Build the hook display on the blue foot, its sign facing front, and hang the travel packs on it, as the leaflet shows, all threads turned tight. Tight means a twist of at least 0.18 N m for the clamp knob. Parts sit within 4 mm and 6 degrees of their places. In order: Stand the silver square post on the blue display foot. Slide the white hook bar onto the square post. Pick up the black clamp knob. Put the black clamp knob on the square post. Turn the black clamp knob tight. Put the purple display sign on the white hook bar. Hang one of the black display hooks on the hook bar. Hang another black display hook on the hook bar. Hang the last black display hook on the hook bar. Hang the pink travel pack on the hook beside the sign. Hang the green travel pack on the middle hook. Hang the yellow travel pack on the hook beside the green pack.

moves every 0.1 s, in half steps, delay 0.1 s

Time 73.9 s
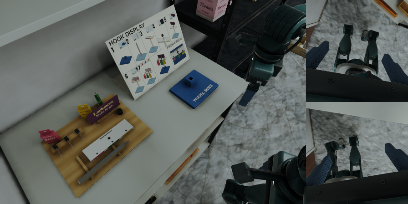C555 R567616341501600500541500591110e631573378 L553614266500600500542500591110e523572198

hold
R500494500 L500494500
R500482500e500482500 L500482500e500482500
R500464500e500464500 L500464500e500464500
R500452500e500454500 L500452500e500454500
R500446500e498454499 L500446500e502454501
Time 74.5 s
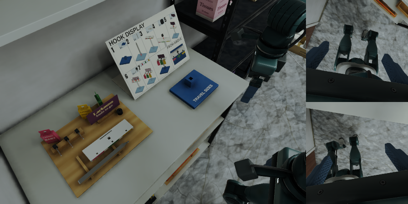C555 R567610341501600500541500591110e631569378 L553608266500600501542500591110e523568198

R500452500e498456499 L500452500e502454501
R500458500e500456500 L500458500e500456500
R500470500e502460501 L500470500e497460500
Re502476501 Le497476500
hold
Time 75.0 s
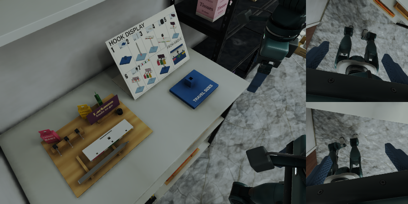C555 R567599341501600500541500591110e631558378 L553597266500600501542500591110e523556198

hold
R500498500
hold
hold
B502501495
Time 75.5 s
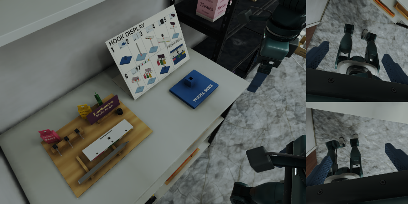C555 R567600341501600500541500591110e631557378 L553598266500600500542500591110e523556198

B505502485
B509503473
B513504462
B516505452
B519506443
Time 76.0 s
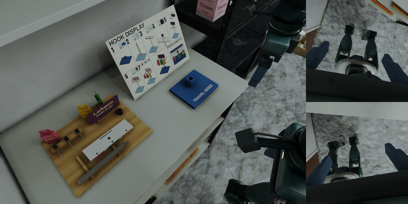C555 R571600346501600500549500587110e636557378 L550598272500600501549500587110e516556205

B522507436
B525508429
B526508423
B527508420
B528508418
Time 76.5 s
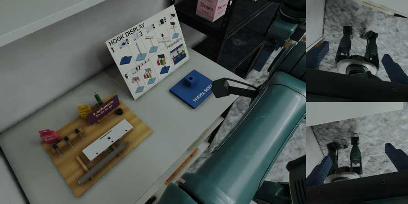C555 R582600359500600499569500573110e653557373 L544598292500600501569500572110e495556234

B528508418
B527508419
B526508422
B525508426
B523507432
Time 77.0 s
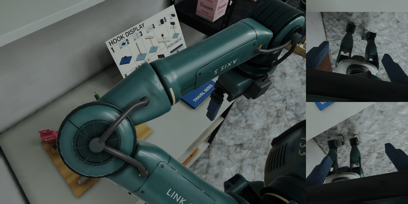C555 R600600369500600499587500550110e672557363 L544598317500600500587500549110e481556275

B521507438
B518506447
B514505457
B511504468
B507503478
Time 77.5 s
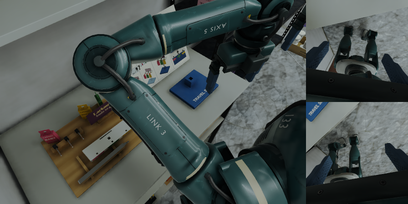C555 R613600373500600499595500532110e683557352 L548598333500600500595500531110e478556307

B504501490
hold
hold
hold
hold
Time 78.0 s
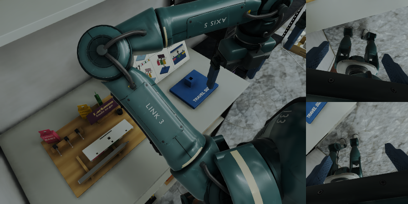C555 R615600374500600499596500529110e685557350 L549598335500600501596500528110e478556313

hold
L504494490502492501460
L506488481504484501460
L500484479507476504460
L489484488509470505460
L471492512509468505460
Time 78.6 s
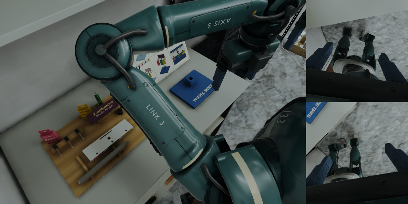C555 R615600374500600499596500529110e685557350 L549596332499600503593500538091e478553311

L455500537507470504460
L436508561507474504460e475516483
L426516576506478505466e474522488
L418524577505476507500
L411532569503474508500
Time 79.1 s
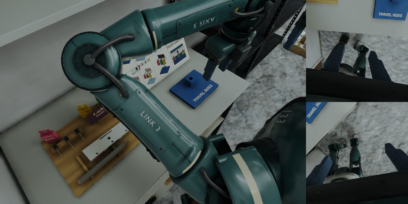C555 R615600374500600499596500529110e685557350 L536596343493599509580500560046e473554306

L410540549505470510500
L413548528504466511500
L418552506504462514500
L426552491503462515500e475518473
L436552476501464514500e476516469
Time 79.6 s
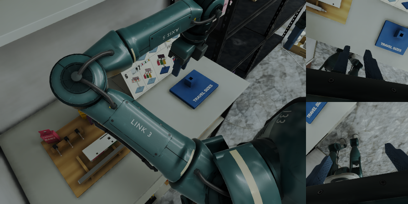C555 R615600374500600499596500529110e685557350 L514607353482598508560504580030e466563302

L439550466500464513500
L440552462501464514500
L442552460501464514500
L445552460500464513500
L445550460500462513500
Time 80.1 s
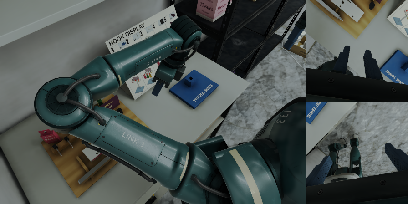C555 R615600374500600499596500529110e685557350 L498621345469595501529509595030e459569294

L442552460501462514500
L442552460500462516500
L443550459498464514500e485526471
L443552459500464513500e486524467
L445550460501464514500
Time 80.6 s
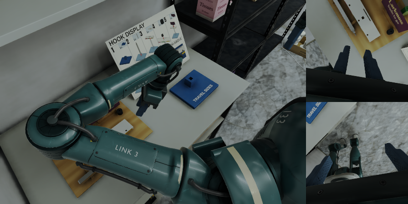C555 R615599374500600499596500529110e685557350 L483634335459590488494511599030e454577286

L445552460501464514500
L444552457500462513500
L446550459500462513500
L446550459501464514500
L446552459501464514500
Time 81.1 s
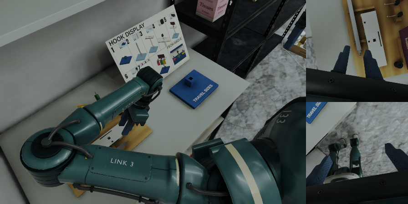C555 R615600374500600499596500529110e685557350 L468648324456586474460508591030e451585278

L446554459500464513500
L449556464500466513500
L458566469501472511500
L468576475501478508500
L482568484500488506500
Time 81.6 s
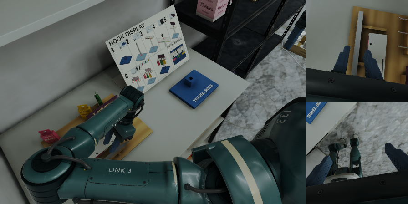C555 R615600374500600499596500529110e685557350 L455663314456581460434501575030e450592272

L494552495500496503500e500518513
L500528500e499514507
L500510500e500508500
hold
L500500500
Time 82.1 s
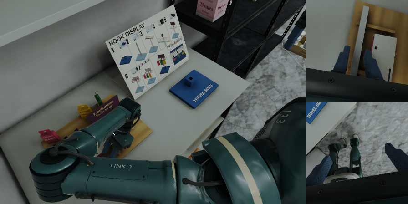C555 R615599374500600499596500529110e685557350 L452674312457579457430500571030e450595275

L499500502
L490512496501500498500
L481524489
Re499500502 L474536481501500498500e498518477
L476540479
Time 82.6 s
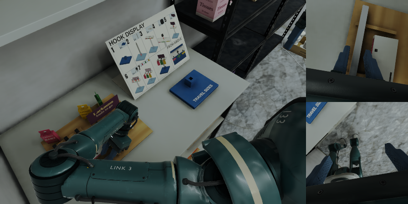C555 R615600374500600499596500529110e685557350 L450677311457580458430500571030e450596274

L479538482
L483530486e500512487
L491516492e500514487
Le500504494
hold
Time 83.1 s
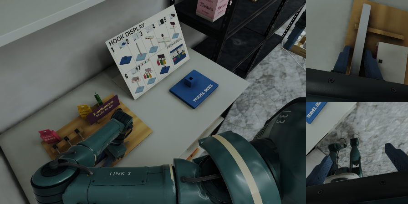C555 R615600374500600499596500529110e685557350 L446685307458580458430500571030e450600270

hold
L500500500500500500470
hold
hold
hold
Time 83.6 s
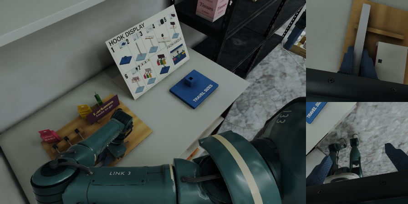C555 R615600374500600499596500529110e685557350 L446685307458580458430500571016e450600270

L500496500
L502480501
L506460505504500498500
L520446520508500494500
L535440539513500488500
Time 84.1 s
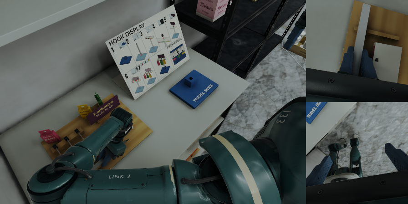C555 R615600374500600499596500529110e685557350 L446679308458582460430499571016e450599268

L551442560516500482500
L565448572520500477500
L569452576524500476500
L568452577525500474500
L568450577524500476500
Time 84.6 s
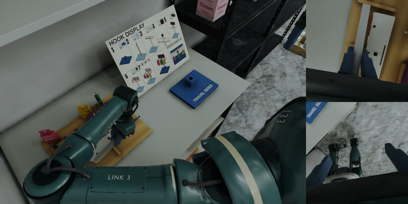C555 R615600374500600499596500529110e685557350 L461665325474593475430499571016e450596269

L570448579524498476500
L572450578525498474500e504482535
L572450578525500474500e504482535
L571452580527500475500e506484536
L571458580525500474500e506490536
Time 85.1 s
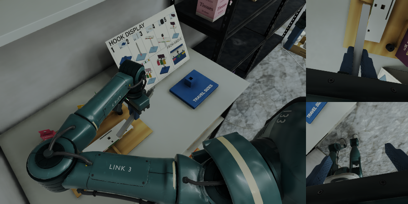C555 R615599374500600499596500529110e685557350 L480652345496600497430500571016e451592278

L574462582525500474500e507492541
L577466585525500474500e509494545
L577472585527500475500e510494543
L579474586527500475500
L577480585525500474500
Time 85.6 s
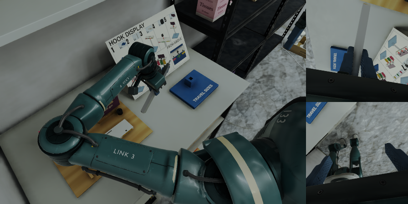C555 R615600374500600499596500529110e685557350 L499643367519596519429499571016e453590289

L577486585525500474500
L577490588527498475500
L577494588527498475500
L577496588527500475500
L577496585524500476500e530520555
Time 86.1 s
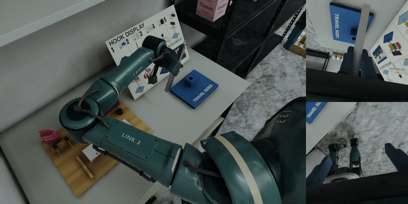C555 R615600374500600499596500529110e685557350 L520640389539583540429500570016e458593303

L577494585524500476500e534524553
L574498582525500477500e533530550
L562510569523500480500e533534544
L545522552516500485500
L526532531511500491500
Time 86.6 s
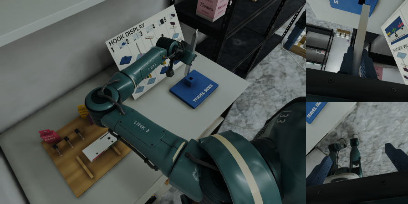C555 R615599374500600499596500529110e685557350 L538640410554564554429500571016e466600317

L512536513
L505526504
hold
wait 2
L500500497
L504504495501500498500
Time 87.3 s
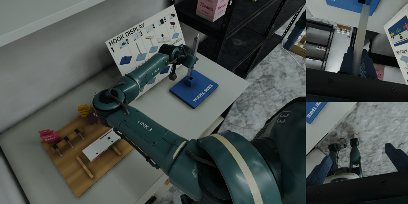C555 R615600374500600499596500529110e685557350 L541645413556561556429500571016e469605319

L507506495
L508506494
L508506494
L507506492
L504508495
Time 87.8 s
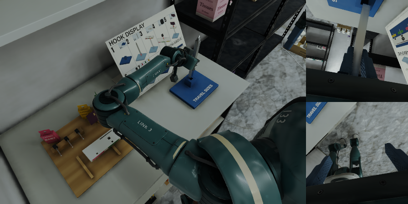C555 R615600374500600499596500529110e685557350 L542647412556560556429500571016e469606319

L501508498
L500508500
L500508500
L500508500501500498500
L500508500
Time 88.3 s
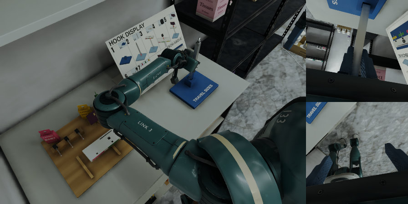C555 R615600374500600499596500529110e685557350 L543649411556560556429500571016e469607319

L500508500
L500510500
L500512500
L500512500
L500510500
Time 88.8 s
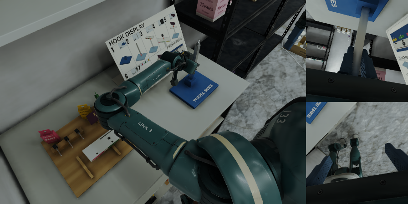C555 R615600374500600499596500529110e685557350 L543652411557560557429500571016e469608319

L500510500
L500510500
L501512498
L501512498
L500512500
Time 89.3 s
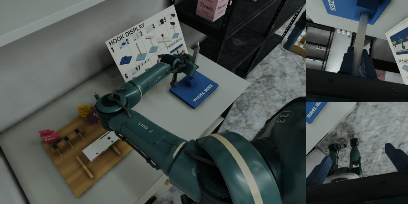C555 R615600374500600499596500529110e685557350 L543655411557560557429500571016e469610319

L500510500
L500510500
L500510500
L500512500
L500512500
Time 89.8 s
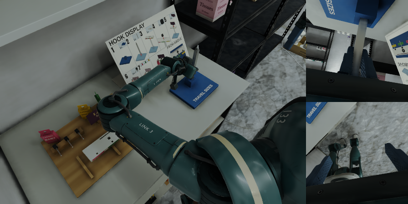C555 R615600374500600499596500529110e685557350 L543658411557560557429500571016e470611319

L500512500
hold
hold
L500500500
hold
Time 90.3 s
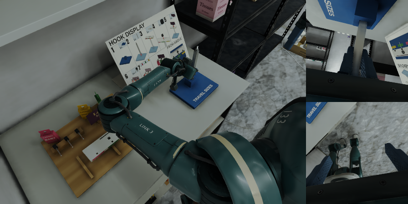C555 R615600374500600499596500529110e685557350 L543659411557559557429500571016e470612319

hold
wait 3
L500500500500500500540
L500500500500500500540
L500500500500500500540
L500502500499500502540
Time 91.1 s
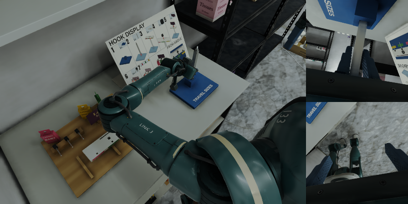C555 R615600374500600499596500529110e685557350 L543659411557559557429500571026e470612319

L500502500499500502540
L500500500500500500535
hold
hold
hold
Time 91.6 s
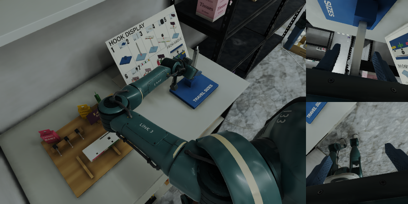C555 R615600374500600499596500529110e685557350 L543659411557560557429500571071e470612319

hold
L495494493
L483482483
L468470470499500502500
L456466459496500502500
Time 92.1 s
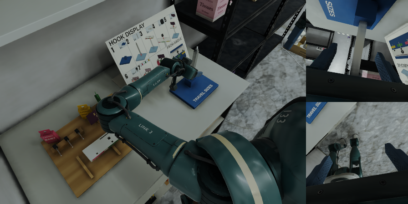C555 R615600374500600499596500529110e685557350 L542658410557560557429500571079e469611317

L442476450491500508500
L425492440484500515500
L414502431480500520500
L407506427478500523500
L405506426476500524500
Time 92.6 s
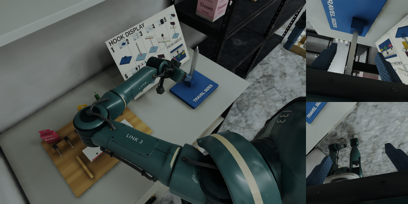C555 R615600374500600499596500529110e685557350 L525653396550570551429500570079e459605304

L405508426475498523500e476470445
L404510425475498523500e479470445
L407510425476500524500
L407512425476500524500
L404514425476500524500
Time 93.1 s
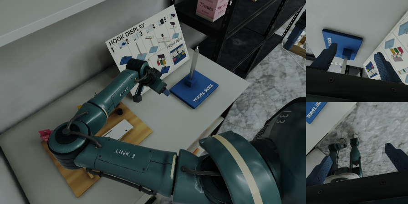C555 R615600374500600499596500529110e685557350 L501655376533588534428500570079e453598289

L405516426475500523500
L405516426475500523500
L404518425475498523500
L404520425478498523500
L405522426478500523500
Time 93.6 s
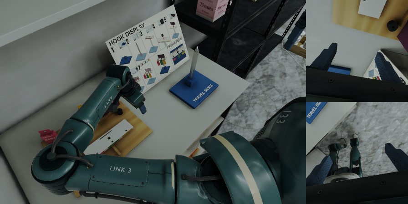C555 R615600374500600499596500529110e685557350 L476659357514598514428500569079e450597276

L408524426476500524500
L419534435479500521500
L438550449484500515500
L459558468488500511500e498502499
L477554483
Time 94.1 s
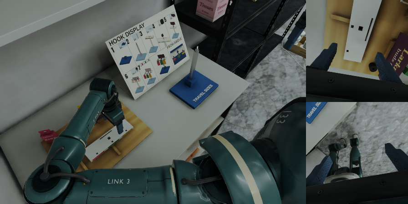C555 R615600374500600499596500529110e685557350 L455667339495600497428499569079e450598268

L493536496
L500518497
hold
L500500500
hold
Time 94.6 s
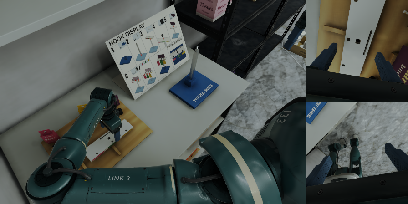C555 R615600374500600499596500529110e685557350 L452676337493600494428499569079e450598269

L500510500
L501530498
L500544497
L497546497
L497534497
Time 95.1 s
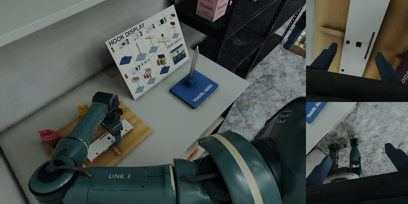C555 R615600374500600499596500529110e685557350 L452682337493600494427499569079e450600270

L500516500
L500504500
hold
hold
L500500500500500500460
L500500500500500500460
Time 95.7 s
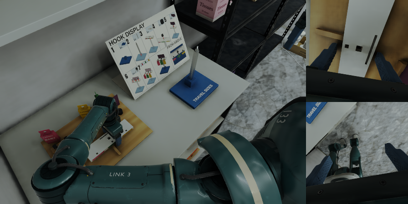C555 R615600374500600499596500529110e685557350 L451685336493600494427499569078e450601271

L500500500500500500460
L500500500500500500460
L500500500500500500490
L500500500500500500490
L502488501500500500490
L503468503
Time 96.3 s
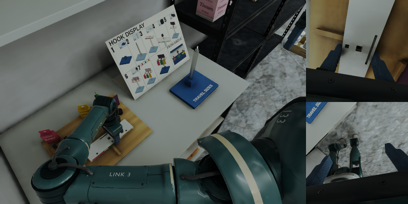C555 R615600374500600499596500529110e685557350 L451685336493600494427499569059e450601271

L516450509
L534444516
L556446527
L576452537501500498500
L588454545e502488549
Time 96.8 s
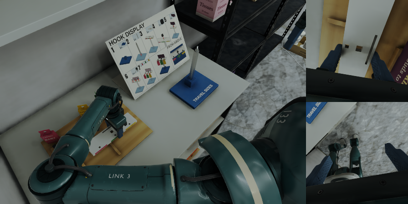C555 R615600374500600499596500529110e685557350 L458674339493600494427499569059e450599272

L591456544501500498500e506486561
L591456544e509486566
L591456544500502497500e513488567
L591456544503502497500e516486567
L591456544503500497500e522488572
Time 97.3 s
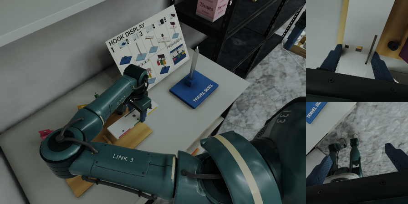C555 R615600374500600499596500529110e685557350 L481662351494600495428499569059e452596287

L594456544e528484577
L591456544501500498500e533480576
L588456545
L591454544501502498500
L593454546503502497500
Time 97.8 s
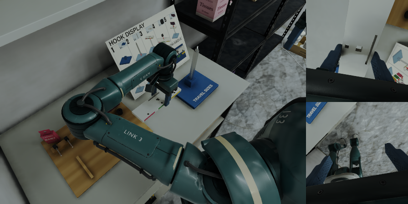C555 R615600374500600499596500529110e685557350 L505651362496600496428499569059e460591306

L590456543
L588456545503500497500
L590458543
L591456544
L591456544501500498500
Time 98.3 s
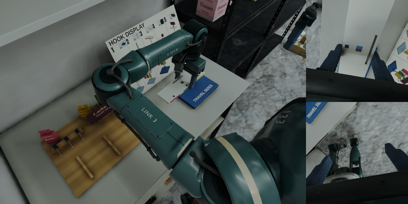C555 R615600374500600499596500529110e685557350 L529640374498600498428500570059e474586325

L591454544504500498500
L591456544e583468545
L588456545503502497500
L586458545
L566464546
